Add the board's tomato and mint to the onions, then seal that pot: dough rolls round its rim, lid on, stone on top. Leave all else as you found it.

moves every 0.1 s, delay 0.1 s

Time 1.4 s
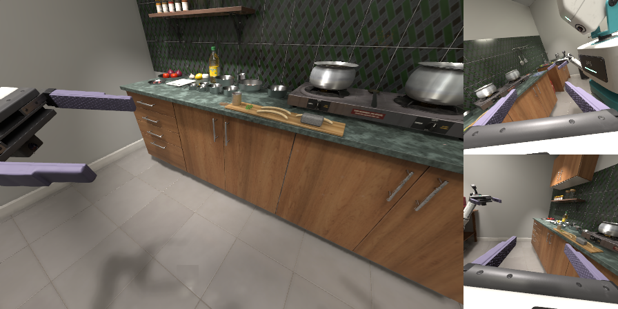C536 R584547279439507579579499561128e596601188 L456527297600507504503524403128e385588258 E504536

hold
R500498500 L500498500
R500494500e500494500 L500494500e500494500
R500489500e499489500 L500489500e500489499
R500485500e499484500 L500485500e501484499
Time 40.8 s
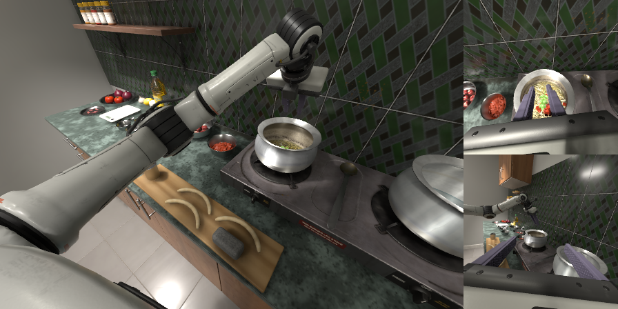C540 R597545248468507594595499532128e580599158 L544559371528578556590500456030e463545317 E523540

L456516465499469501500e484485505
L455521465499470501500e486484504
Re499499500 L453526466498470501500e485480503
L451530466498469500500e484471502
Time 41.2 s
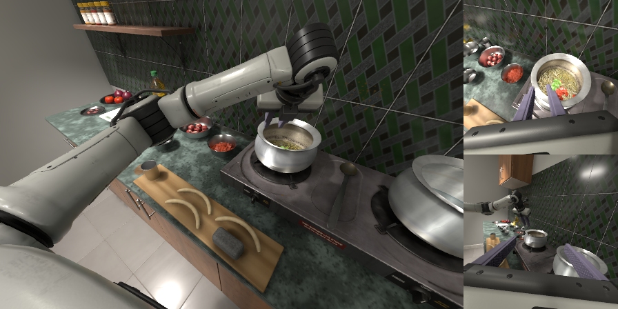C540 R597545248468507594595499532128e579599158 L526565356501578563600499500030e455539320 E523540

L449535468499469501500e484472501
L449538471498470501500e486479500
L451543475498472500500e489483499
L452546479498474500500e489487499
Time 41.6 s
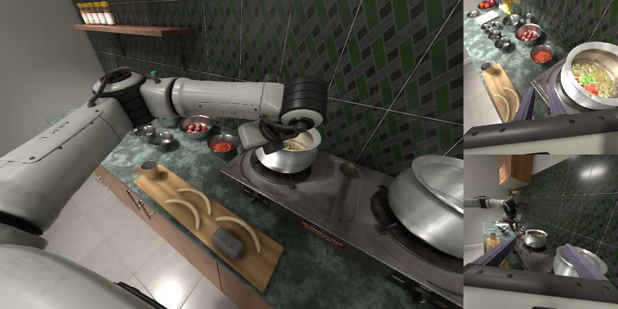C540 R597545248468507594595500532128e579599158 L504579342474578557590499543030e449529320 E523540

L454549485498476500500e490490499
L456551491499479500500e492492499
L462550498499483500500e491504501
L469545505499488500500
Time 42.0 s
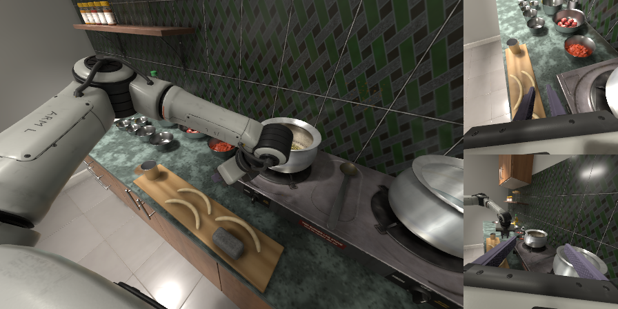C540 R597545248468507594595499532128e580599158 L484600335456578543569499572030e444523320 E523540

L478534507499494500500
L486522506
L494510503
L499503501
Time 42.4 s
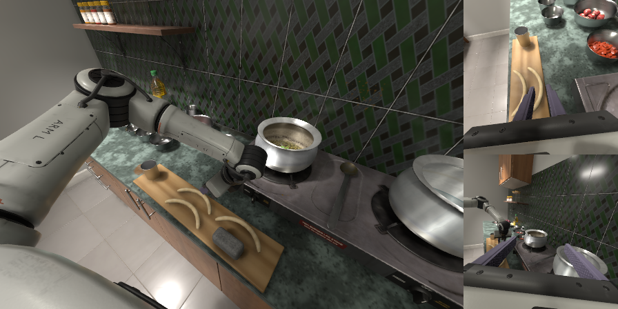C540 R597545248468507594595499532128e580599158 L474615338451579537560500580030e439530321 E523540

hold
hold
L496507503
L491516507500499500500
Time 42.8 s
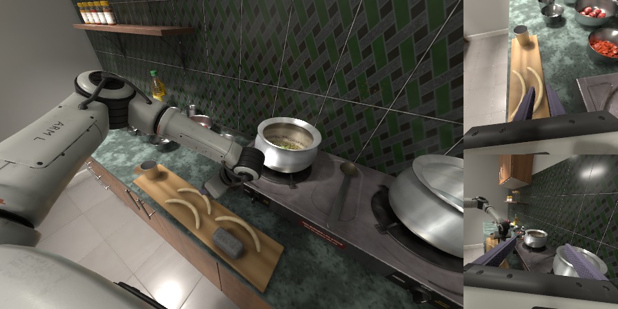C540 R597545248468507594595499532128e580599158 L473616338451579537561500580030e439530321 E523540

L486524509
L485526510
L488522508
L492515507
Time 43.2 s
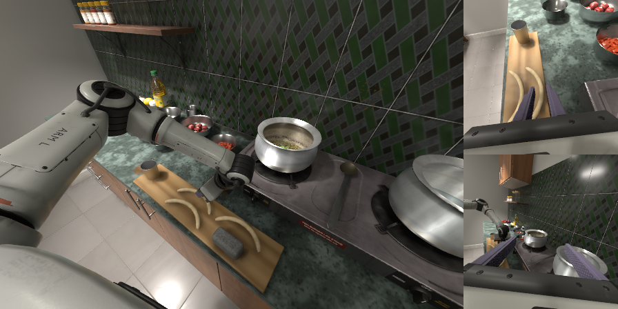C540 R597545248468507594595499532128e580599158 L468626342451579537560500580030e436535321 E523540

L494511504
L496507503
L498504502
hold
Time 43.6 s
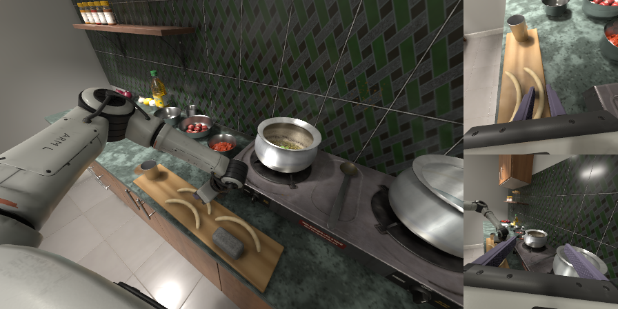C540 R597545248468507594595499532128e580599158 L465631344451579537560500580030e435538321 E523540

hold
L500500500500500500483
hold
hold
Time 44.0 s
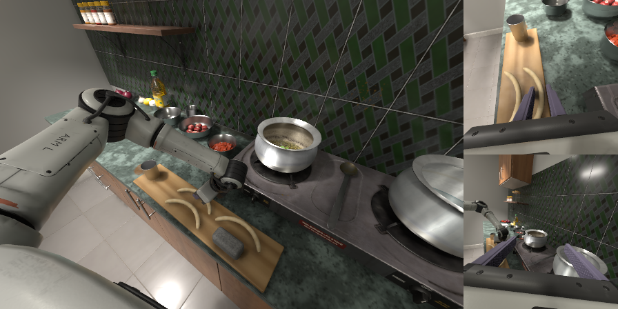C540 R597545248468507594595499532128e580599158 L465631344451579537560500580030e434538321 E523540

hold
hold
hold
L500491500
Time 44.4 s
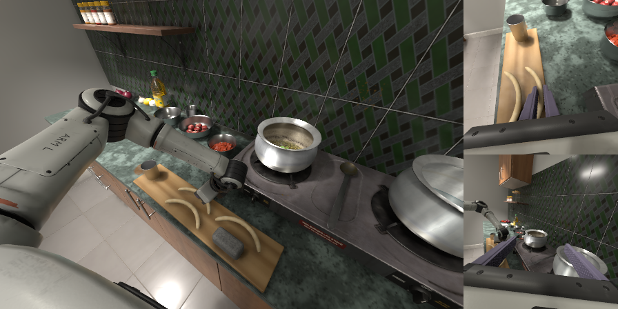C540 R597545248468507594595499532128e580599158 L465631344451579537560500580015e434538321 E523540

L501480500
L506467501500502500500e497479499
L512456502500506500500e498473498
L520450504500515500500e497468496
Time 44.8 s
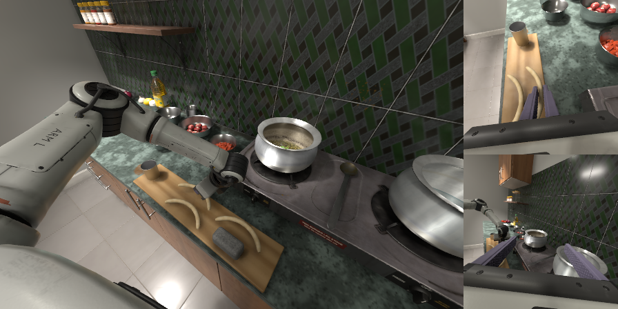C540 R597545248468507594595499532128e580599158 L466623344451579537561500579014e433533321 E523540

L525449505500524500500
L527452505500528501500
L528458505500529501500
L529464505500529500500
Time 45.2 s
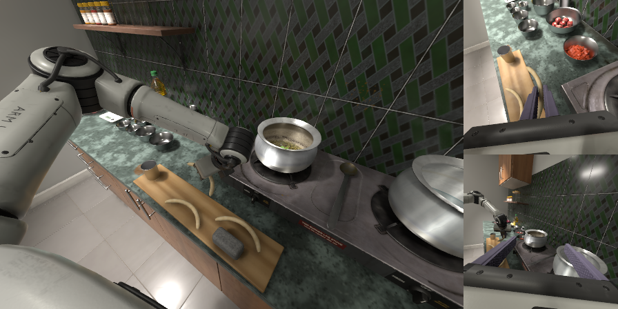C540 R597545248468507594595499532128e580599158 L476601346466579551583500556014e430520319 E523540

L530467505500530500500
L529470504500530500500
L529473503500530500500e481487491
L530475503500530500500
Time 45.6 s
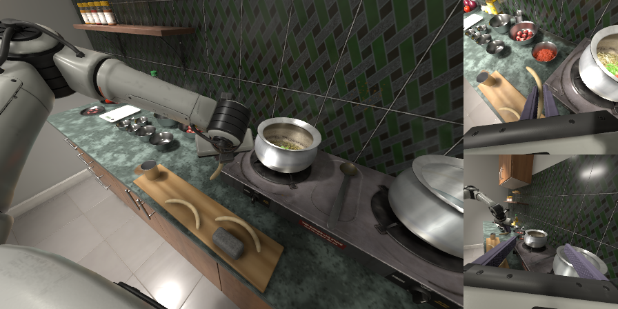C540 R597545248468507594595499532128e580599158 L489586348491579561599500514014e423513315 E523540

L529477502500530500500
L529479502500529500500
L529480501500530500500
L529481500500530500500
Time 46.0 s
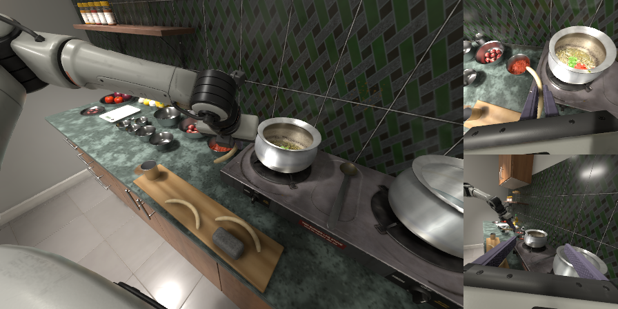C540 R597545248468507594595499532128e580599158 L502576349519579558595500469014e415510312 E523540

L528483500500530499500e490502497
L528485500500530499500
L528487499501530500500
L528489498501530500500
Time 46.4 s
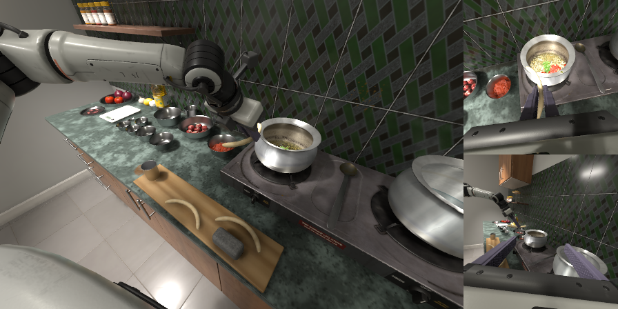C540 R597545248468507594595499532128e579599158 L516568349545579541567500426014e411513312 E523540

L528490498501530500500
L527492498500531500500
L527494497500531500500
L526498497501530500500
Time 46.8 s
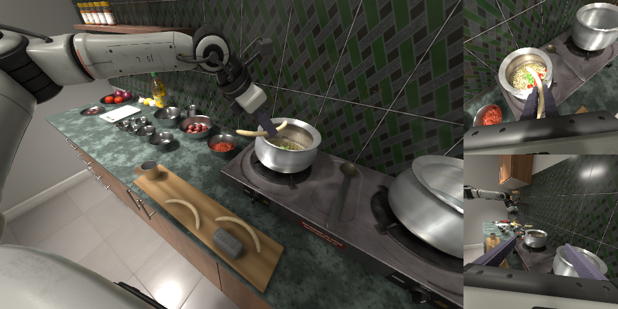C540 R597545248468507594595499532128e579599158 L527564348558579520533499406014e416516314 E523540

L525501497501529499500
L522504497501525499500
L518507498501520500500
L514510499501514500500
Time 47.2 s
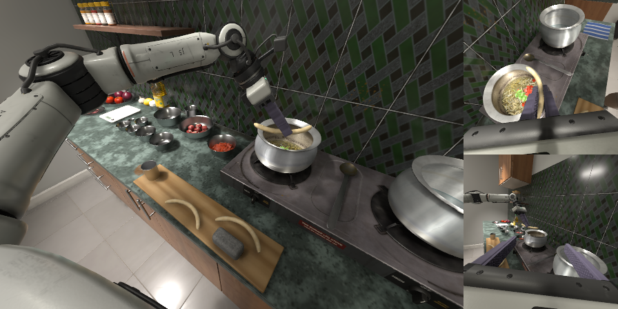C540 R597545248468507595595499532128e579599158 L538564347561579494491499400014e429523319 E523540

L511511500501508500500
L506507501
L502502500500501500500
hold
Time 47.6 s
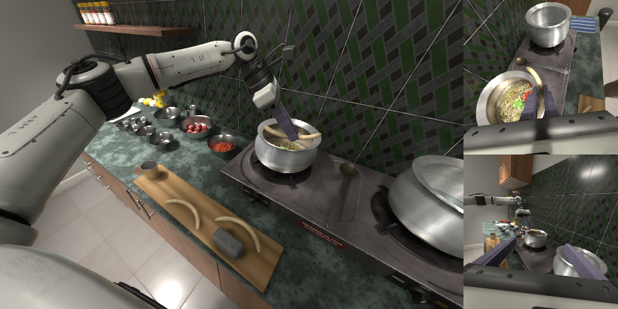C540 R597545248468507594595500532128e579599158 L543568346560579486477500403014e437526320 E523540

hold
hold
hold
hold
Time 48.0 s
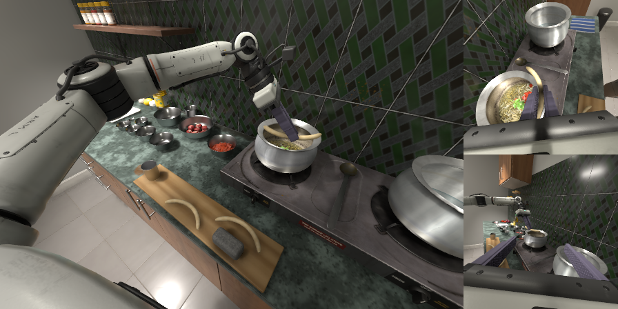C540 R597545248468507594595499532128e579599158 L543568346560579485476500403014e437526320 E523540

hold
hold
hold
hold
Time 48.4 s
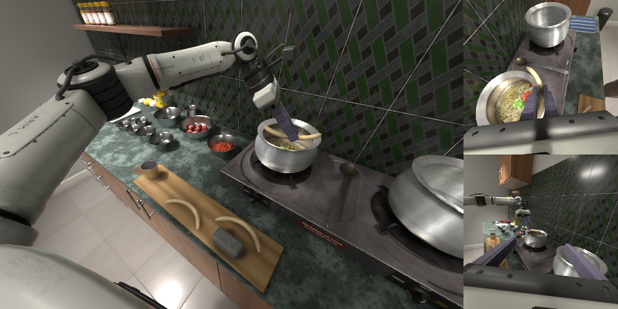C540 R597545248468507594595499532128e579599158 L543568346560579485477500403014e437526320 E523540

hold
hold
hold
hold
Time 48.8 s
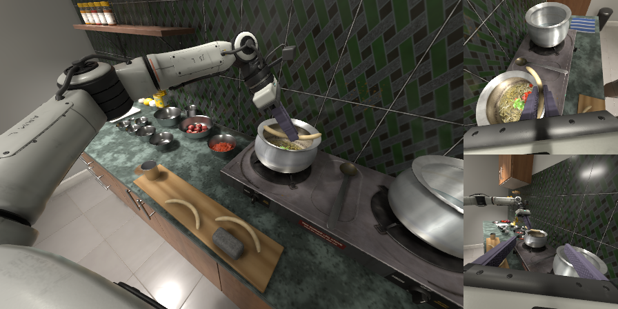C540 R597545248468507594595499532128e579599158 L543568346560579485477500403014e437526320 E523540

hold
hold
hold
L500507500
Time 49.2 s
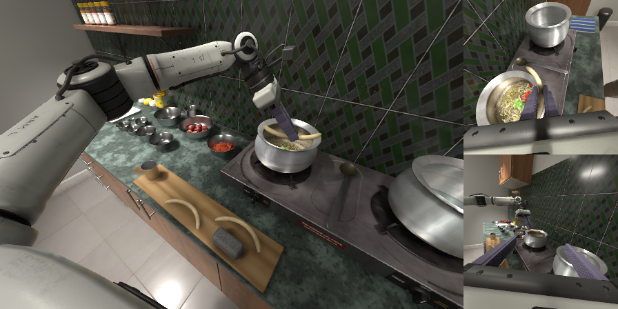C540 R597545248468507594595499532128e579599158 L543568346560579485477500403014e437526320 E523540

L500514501
L499516501
L499514501
L500511500
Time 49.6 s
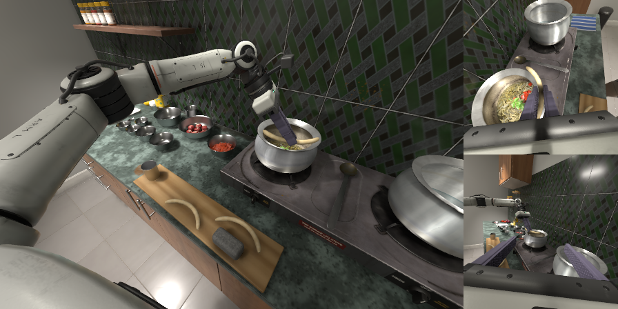C540 R597545248468507594595499532128e579599158 L543573347560579485477500403014e437528321 E523540

L500508500
L500505500
L500504500
L500504500
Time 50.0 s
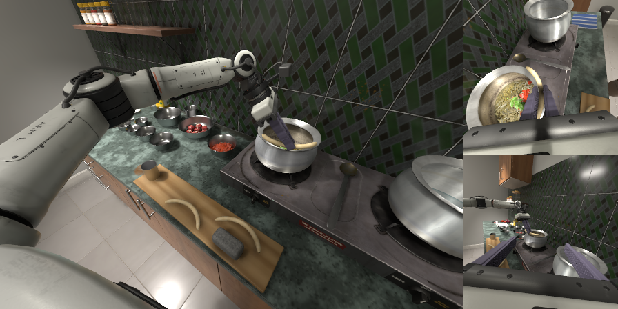C540 R597545248468507594595499532128e579599158 L543577347560579485477500403014e436530321 E523540

L500504500
hold
L500501499500500500513
hold
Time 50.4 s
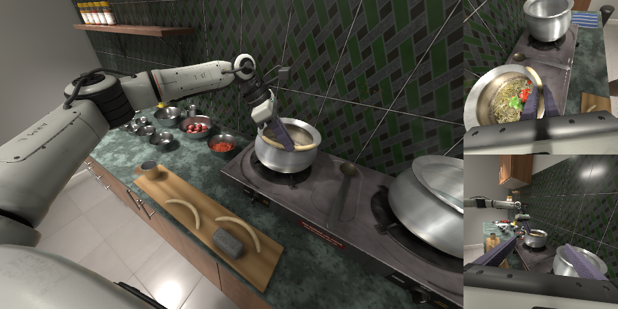C540 R597545248468507594595499532128e579599158 L543578347560579485477500403014e436531321 E523540

L500500500
hold
hold
hold
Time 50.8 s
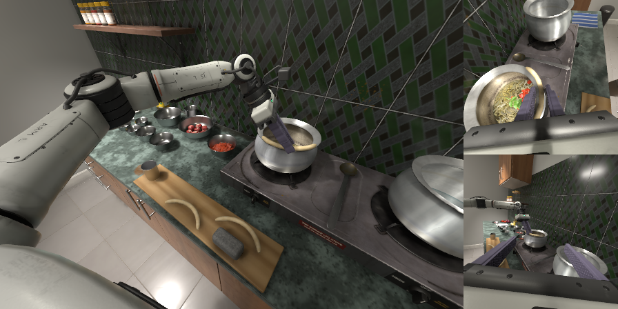C540 R597545248468507594595499532128e579599158 L543578347560579486477500403027e436531321 E523540

hold
hold
hold
hold
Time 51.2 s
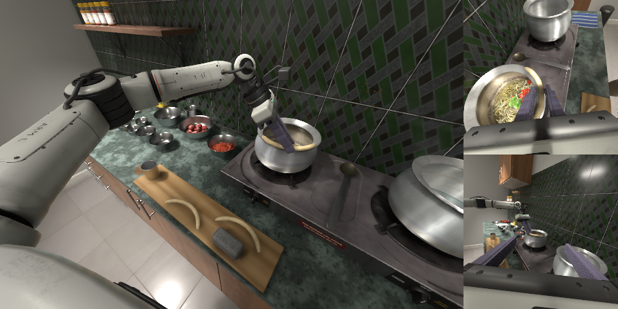C540 R597545248468507594595499532128e579599158 L543578347560579486477500403027e436531321 E523540

hold
hold
hold
hold
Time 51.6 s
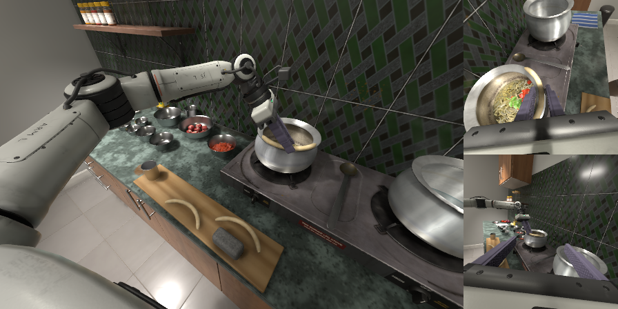C540 R597545248468507594595499532128e579599158 L543578347560579485477500403027e436531321 E523540

hold
hold
hold
hold
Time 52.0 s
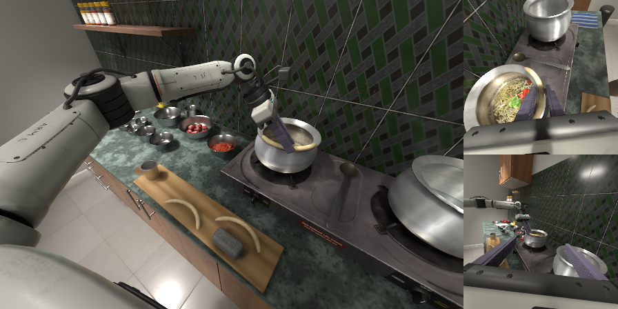C540 R597545248468507594595499532128e579599158 L543578347560579485477500403027e436531321 E523540

hold
hold
L500491500
L499482500500500500504
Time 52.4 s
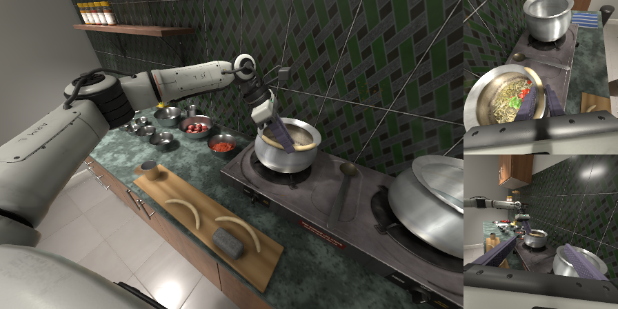C540 R597545248468507594595499532128e579599158 L543578347560579485477500403027e436531321 E523540

L494476497500501500500e496486498
L486477494500502499500
L470485490500505498500
L456496486499509498500
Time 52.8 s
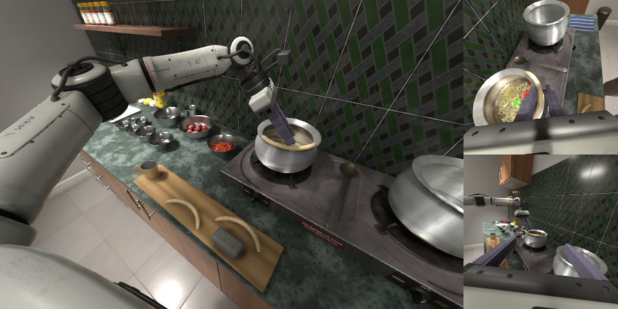C540 R597545248468507594595500532128e579599158 L540569345560579485475500403027e433526320 E523540

L450510484498511497500
L450522483498511497500
L453531482498511497500
L457537481498511497500
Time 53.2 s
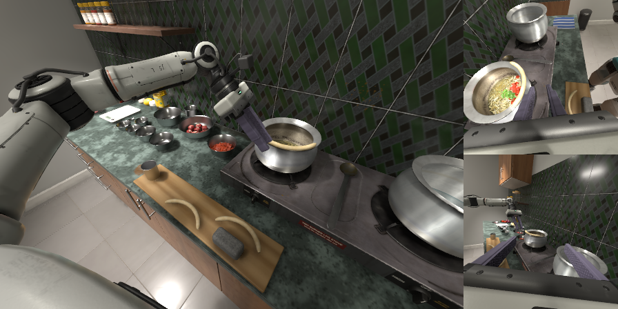C540 R597545248468507594595499532128e579599158 L519572339561576475462500408031e415532317 E523540

L463543480498511498500
L469546479498510498500e477516488
L477549477499508499500
L484550476499507499500
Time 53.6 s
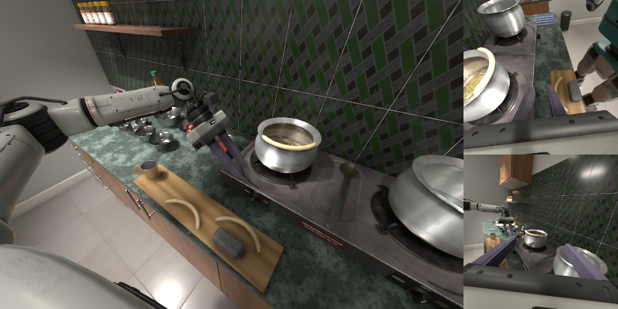C540 R597545248468507594595499532128e580599158 L503590330559572464448500415031e401541311 E523540

L493548477499506499500
L500542480499504499500
L504530485
L504519490
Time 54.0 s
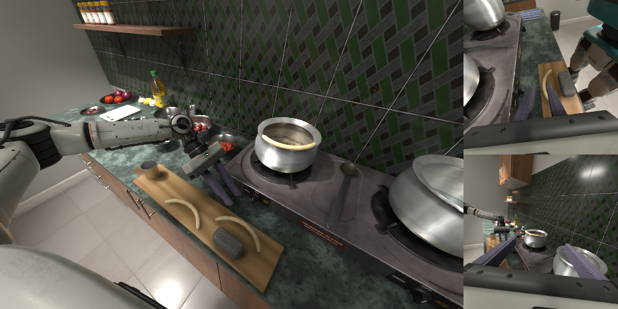C540 R597545248468507594595499532128e580599158 L499611320557570458440500420031e398548309 E523540

L502509495
hold
L500500501
hold
